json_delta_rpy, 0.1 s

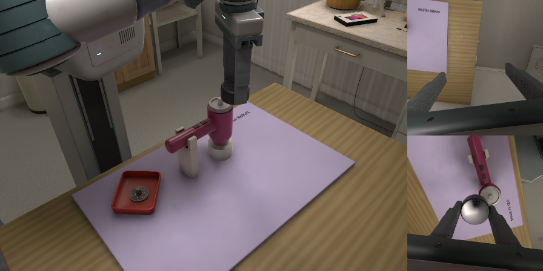R 553 -66 210, 1 0 -100, -76 65 -1, 57. L 692 277 348, 0 0 -100, 0 100 0, 128. Camera 842 -577 568, -46 63 -63, 82 57 -3

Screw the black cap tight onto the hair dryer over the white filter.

{"right": {"position": {"x": -8.9, "y": 1.6, "z": -7.7}, "rotation": {"roll": 0.0, "pitch": 0.0, "yaw": 1.4}, "grip": 0.37}}
